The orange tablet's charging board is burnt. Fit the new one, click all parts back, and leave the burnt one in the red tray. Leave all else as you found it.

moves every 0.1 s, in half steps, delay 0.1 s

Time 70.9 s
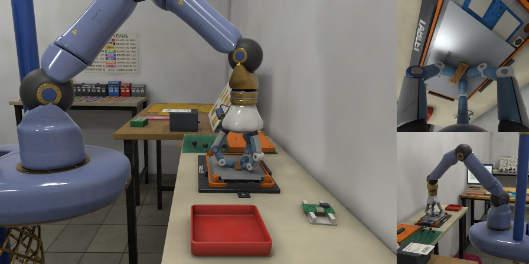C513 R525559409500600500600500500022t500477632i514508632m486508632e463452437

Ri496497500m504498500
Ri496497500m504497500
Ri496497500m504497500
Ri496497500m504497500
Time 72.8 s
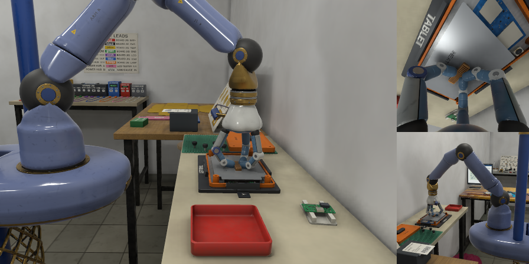C513 R525559409500600500598500518008t500479632i504505632m493505632e463451435

R500492500
R501490498
hold
hold
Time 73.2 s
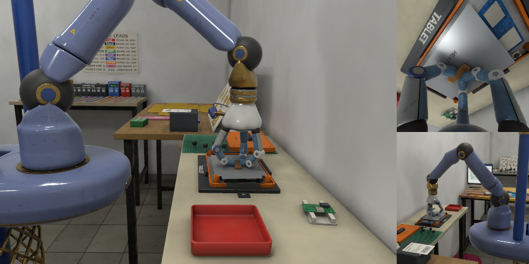C513 R525558410500600500597500524008t500479633i503505632m493504632e462450434

hold
R501498498500514500500t500514491i488490487m516491486
R501494498500528500500t500513492i489491489m515492488
R501478498500532500500t500512493i490491490m514492489
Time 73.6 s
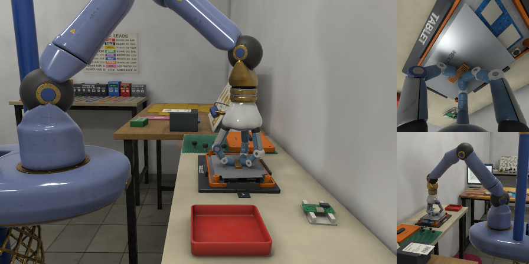C513 R525557409500600500599500514008t500479633i504505632m494504632e462450435

R498464508500528500500t500511494m512492490
R488470544500518500500i490492490
R481486584t500510494e463488536
R475496608500498500500i491492491m511493491
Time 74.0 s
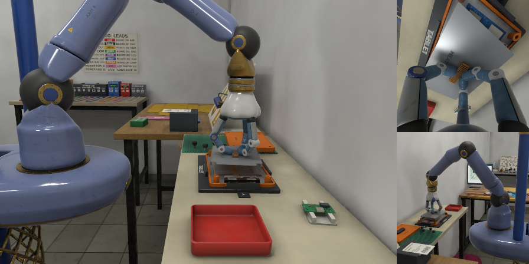C513 R524552415501600500600499500008t500479633i504505632m494504632e459448437

R474500611
R472500611
R472500611
R472500611500498500500m510493491
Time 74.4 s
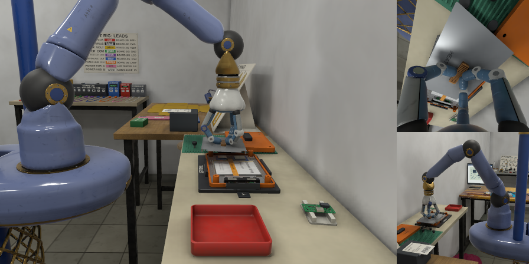C513 R518552438501600499600499501008t500479633i505505632m494505633e450446444

R473500609500496500500t500509495e472504539
R473498609e474508540
R472500611e477510539
R472500611502498501500e479512537
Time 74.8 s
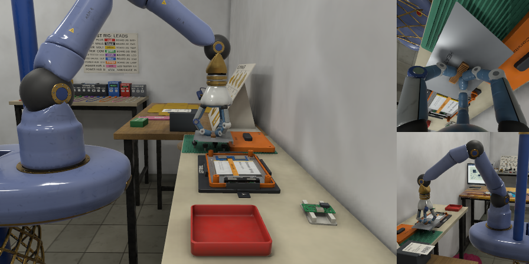C513 R513552461501600499600499503008t500479633i505505632m494504633e444447452

R475500610
R473506607
R474514599500498500500
R483530564
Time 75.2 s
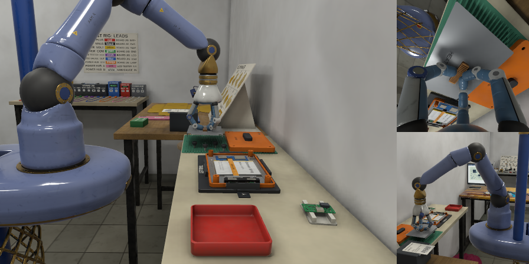C513 R507554486501600498600499504008t500479633i505505632m494504633e440451463

R493544527
R501538504
R500522500
R500508500
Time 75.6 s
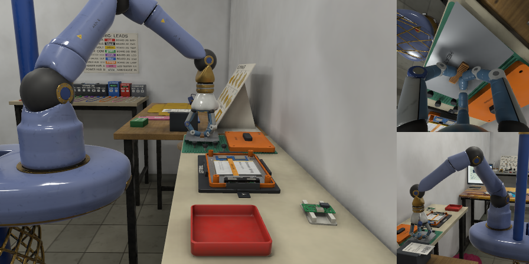C513 R506561489501600499600499505008t500479633i505505632m494504632e441455466

R500504500502500501500i491493492
hold
hold
hold
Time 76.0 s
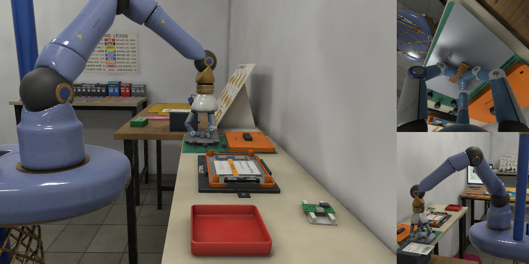C513 R506561489501600499600499504009t500478633i505505632m493505633e442454466

R500502500
R500500500t500507496i493494494m508495494
Rt500502499i497498498m503498498
Rt500499500i501500500m499500500
Ri501501500m499501500
Rt500498500i502501500m499501500
Rt500497500i502501500m498501500
Rt500494500i506503500m494503500
Ri510504500m491505499
hold
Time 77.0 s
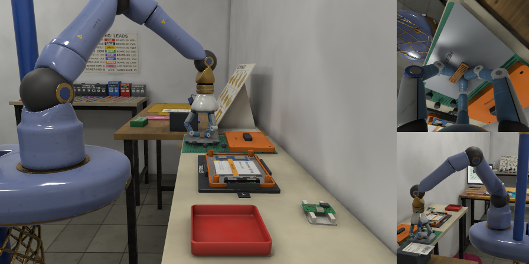C513 R506561489501600499600499505018t500474632i509507632m489507633e442454466

Rt500499500m495503500
hold
Rt500501500
Rt500502500
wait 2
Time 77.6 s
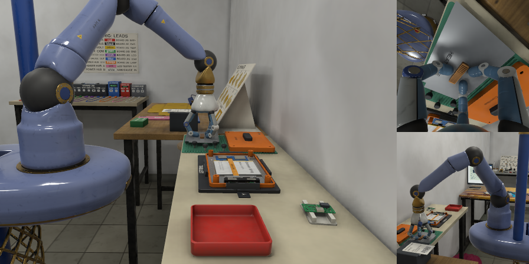C513 R506561489501600499600499505028t500474632i517510632m483510632e442454466

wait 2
Rt500502500
Rt500503500
Rt500504500
Rt500504500
hold
Rt500503500
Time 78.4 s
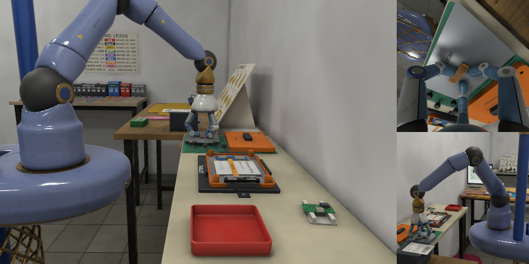C513 R506561489501600499600499505025t500478632i517510632m483510632e442454466

hold
Rt500502500
hold
R501498498
R501490498
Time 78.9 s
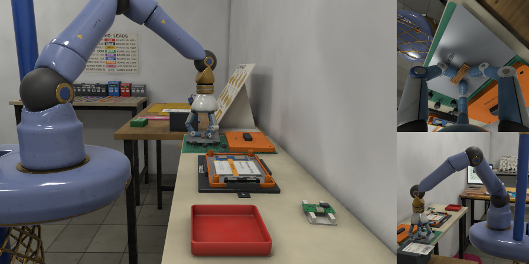C513 R506561489501600499600499505023t500481633i517510632m483510632e442454466

R500478500
R500462500
R500452500t500499500
R498456499e487488489
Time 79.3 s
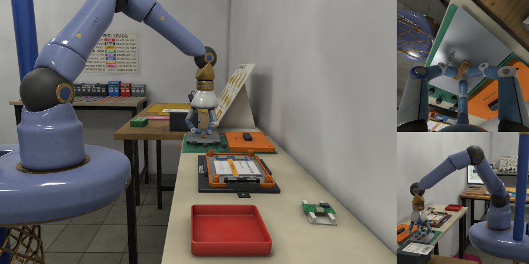C513 R506557489501600499600499505023t500481632i517510633m483510632e440453464

R498470499e491494495
R500486500e496498499
hold
hold
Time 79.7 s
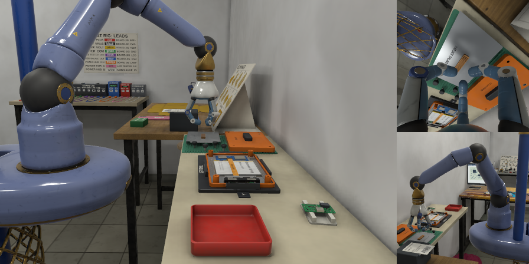C513 R506550489501600500600499505024t500480633i517510633m483510632e438451463

hold
Ri501500500
Rt500493506i507503506m493503506
R500498500502500501500t500476514i523513515m477513515
Rt500456516i539522516m461522516
Rt500451509i545526508m454526508
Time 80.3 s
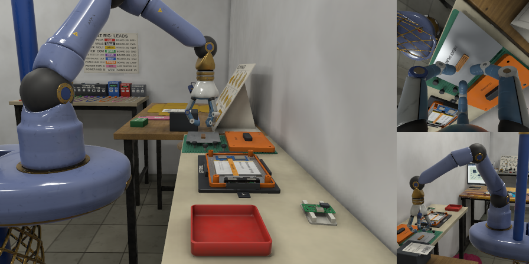C513 R506550489500600500600500505039t500472639i524514639m476514639e438451463

Rt500462501i532518501m468518501
Rt500478497i519511497m481511497
hold
hold
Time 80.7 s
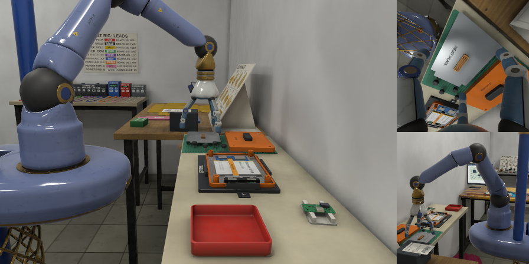C513 R506550489500600500600500505140t500422648i567539648m433539648e439451462

R503500484498492499500t500505499i499500499m501499499
R506500464497484501500t500513500i493496500m507496500
R512500432497472501500t500514500i490495500m510494500
R518500407497460501500t500510500i490495500m510495500
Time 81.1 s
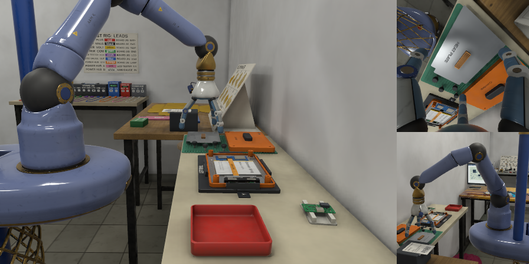C513 R507550486500600499599500510139t500424647i568539647m432539647e439450461

R520498393497452501500t500506500i491495500m509495500
R520498389497450501500t500504500i491495500m509495500
R520500387496450501500t500504500i491494500m509495500e514484456
R521500385496452501500t500505500i491495500m509495500e515488461
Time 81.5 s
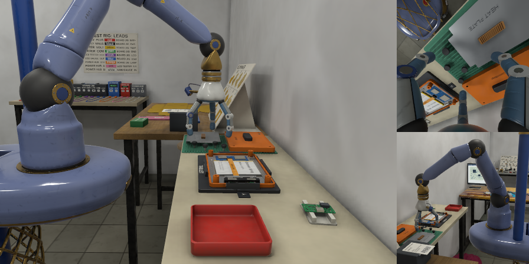C513 R511550462500600498589501545111t500436647i554532647m446531647e443445448

R520500387496452501500t500506500i491495500m509495500e518492459
R521498385495450503500t500507500i491495500m509495500
R518498386495450503500t500508500i497498500m503498500
R520498387495450503500t500508500i496498500m504498500
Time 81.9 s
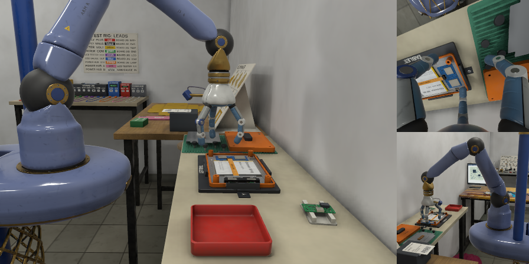C513 R515550438500600496568503574090t500443647i544526647m456526647e447443439

R520500387495450503500t500508500i498498500
R520500387495450503500t500499500i494497499m506496499
R520500387495450503500t500500499i499499500m501499500
R520500387495450503500t500502499i498499499m502498499e528508465
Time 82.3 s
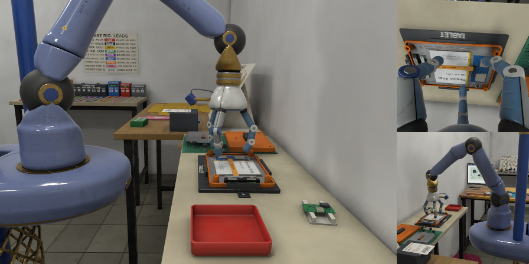C513 R519550415500600494537506593080t500449647i540523647m460523647e453443430

R519500390497452503500t500510499i492495499m507496499e530510466
R517502398497456503500t500503500i501500500m499501500
R513510428497468501500
R506516462497482501500
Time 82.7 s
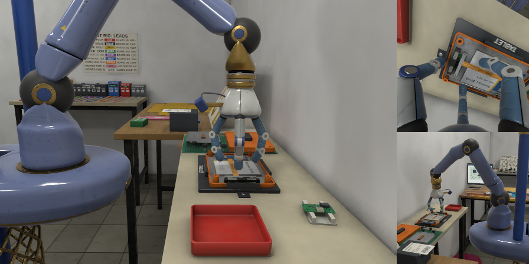C513 R522550393500600492505508600072t500455646i537521646m463522646e459446423

R502512486
R501504496498498499500i501501500
hold
R499500502
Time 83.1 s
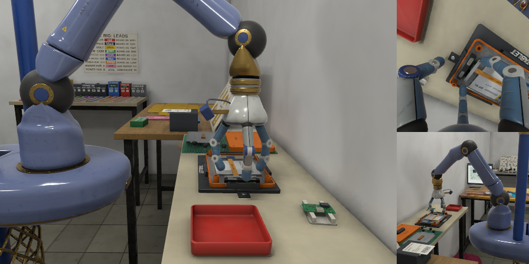C513 R523552390500600491500509600078t500453646i541523647m459524647e460446422

hold
hold
R499508502
R501518503500498500500
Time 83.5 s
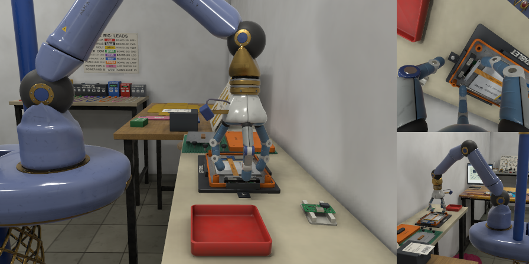C513 R523553390500600491500509600079t500453646i541524647m459524647e460446422

R502520501
R500516500
R500508500
hold
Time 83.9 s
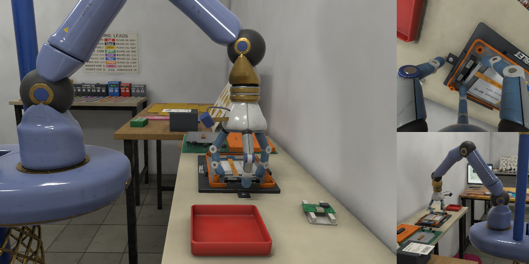C513 R523556391500600491499509600079t500453646i541524647m459524647e462447422

hold
Rt500503500i498499500m502498500
Rt500508500i493496500m507496500
Rt500512500i490494500m510494500
Rt500512500i497498500m503498500
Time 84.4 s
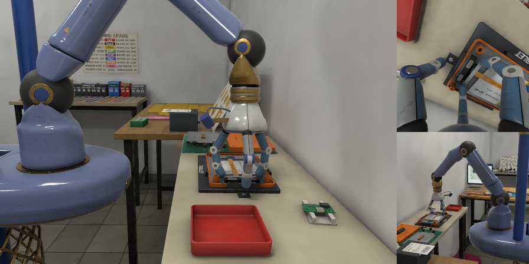C513 R523556391500600491499509600069t500460646i538521647m462521647e462448422

Rt500501500i497499500m503499500
Rt500503499i491496498m509496498
Rt500505498i486493497m514493497
Rt500508498i485492497m515492497
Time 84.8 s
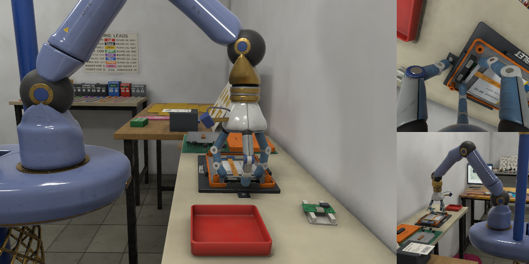C513 R523556391500600491499509600063t500464646i536520647m464520647e462448422

hold
hold
R499502496
hold
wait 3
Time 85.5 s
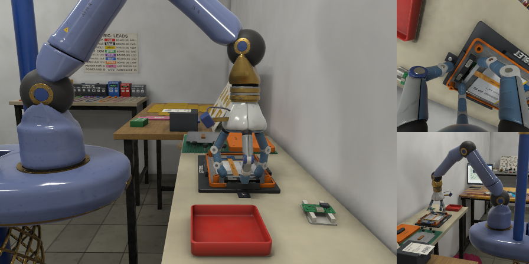C513 R523556391500600492499508600058t500471644i536519647m464519647e462447422

hold
Ri486494497
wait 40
R499502497
R500502500
R499502502
R499502504
R499502504
R501502504
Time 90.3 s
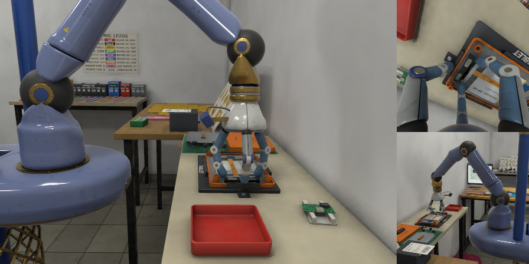C513 R523556392500600491499509600056t500471644i536516647m464516647e462447423

hold
hold
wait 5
R499500496t500502500i484497496m516497496
R499498491i483496496m517496496
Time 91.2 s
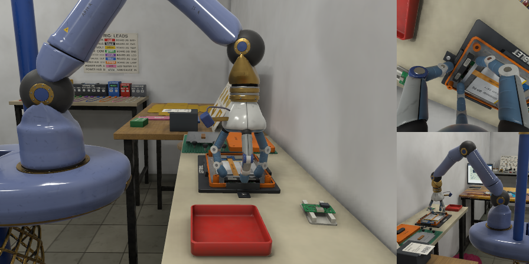C513 R523556392500600491499509600056t500471644i536515647m464515647e462447423

R499496491
R501494492t500501499
Rm518494495
Ri483494495
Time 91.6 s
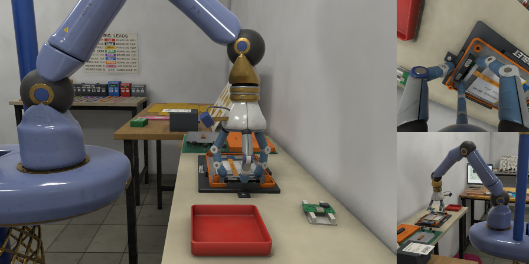C513 R523556391500600491499509600055t500473644i536517647m464517647e461447422

hold
hold
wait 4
R499496502
R499490504
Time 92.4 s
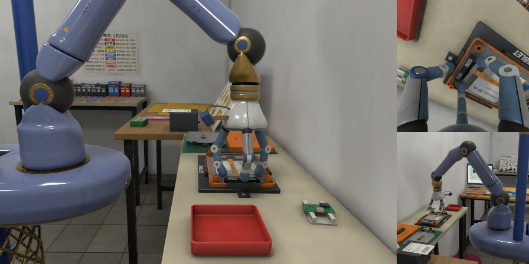C513 R523555391500600491499509600055t500474643i536516647m464516647e461447422

R502474492
R509464473
R520472439
R529490413
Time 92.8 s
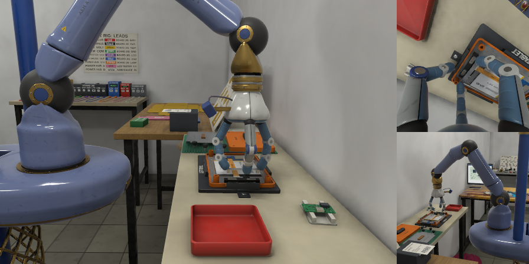C513 R524550388500600491499509600054t500474643i536514646m464514647e460446421

R532512403e545532464
R529524413499502497500e545536466
R518536445e535530478
R505542478
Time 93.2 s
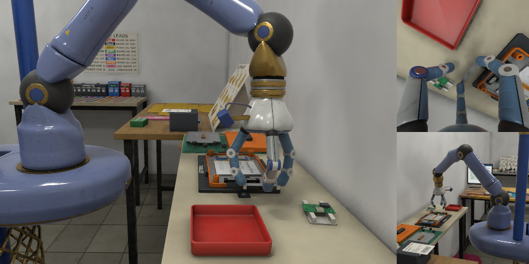C513 R531553369500600491500509600054t500474643i536514646m464514647e468452414

R501534498
R500522500
hold
R499504502
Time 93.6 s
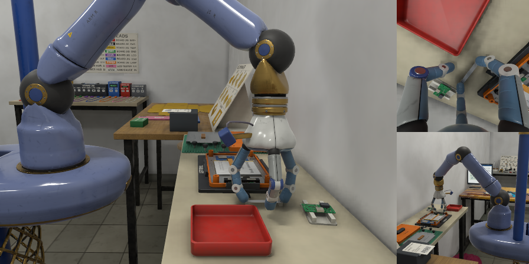C513 R531559368500600491500509600054t500474643i536514646m464514647e472455412

hold
hold
hold
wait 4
R500500500
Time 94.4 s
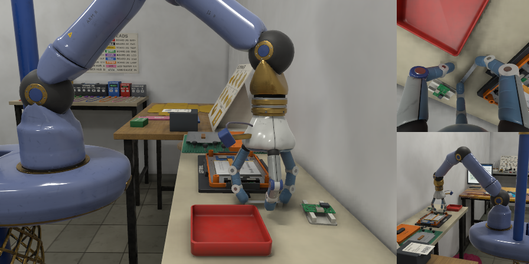C513 R531559368501600491500509600053t500474643i536513646m464514646e472455413

Rm517497496
Rt500495501i488500498m512500497
Rt500486503i498505500m502505500
Rt500480503i504509501m494507500
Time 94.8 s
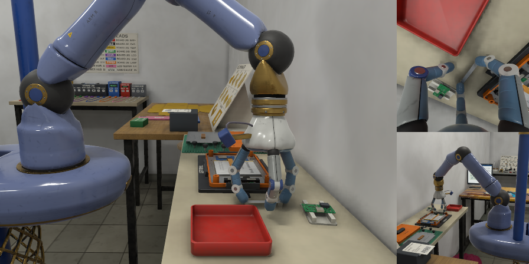C513 R531559368501600491500509600055t500471644i536513646m464514646e472455413

Rt500484502i506510501m494508500
Ri507509501m494508500
Ri504506500m498505500
Ri501502500m500502500
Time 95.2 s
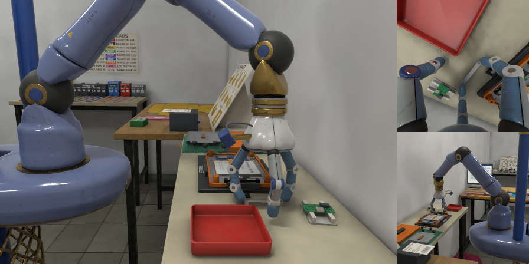C513 R531559369501600491500509600080t500453647i542525647m458524647e472455413

Ri499499499
hold
Ri499499500
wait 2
R500490500502500501500
R500480500506500500500
R499468497510500501500
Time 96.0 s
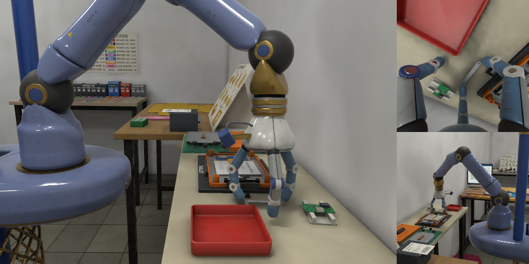C513 R531559369500600491500509600079t500453647i541524647m459524647e472455412

R499460497512500502500
R501462498510500501500
R501474498508500501500
R500488500
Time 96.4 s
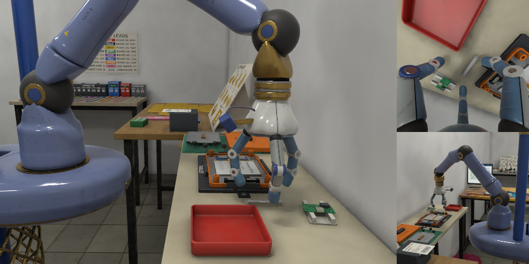C513 R531551368500600498500502600079t500453647i541524647m459524647e469453409

R500496500
hold
hold
hold
Rt500495501i505502501m496502501
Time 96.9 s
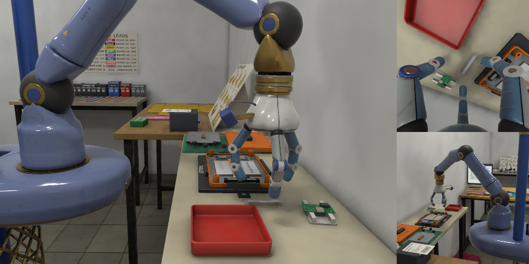C513 R531550368500600500500500600079t500453647i541524647m459524647e469453409

Rt500483503i514508503m486508503
Rt500472501i524513501m476513501
Rt500474500i525514499m475514499
Ri517510497
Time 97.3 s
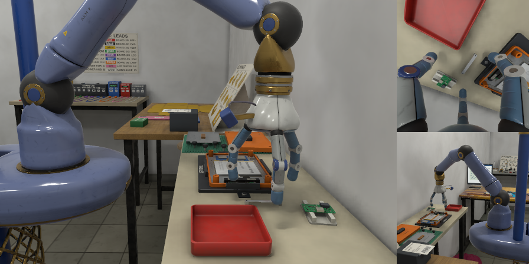C513 R531550368500600500500500600119t500432649i558533649m442534649e469453409

Rt500489498m491505498
Ri503502499
Rt500497499
R499500502t500504500i498499500m502499500
